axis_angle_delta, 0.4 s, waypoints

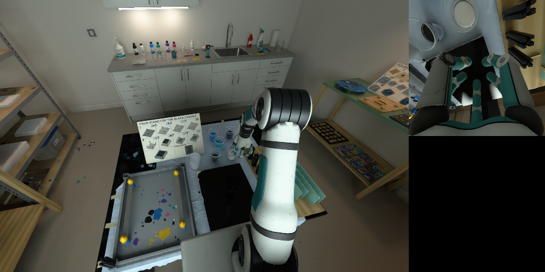R 565 -181 184, 0 0 -100, -97 -23 0, 43, tips 0 -30 146, 28 -9 147, 17 24 146, -17 24 146, -28 -9 146. Base. Camera 22 167 915, 70 -16 -70, -23 -97 0

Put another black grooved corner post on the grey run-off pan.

position: 6.0 -12.2 -1.0; rotation: -0.03 0.01 -1.00 12.8; gripper: 4.3; thumb: 0.0 0.1 0.0; index: 0.0 0.0 0.0; middle: 0.0 0.0 -0.1; ring: 0.0 0.0 0.0; little: 0.0 0.0 0.0
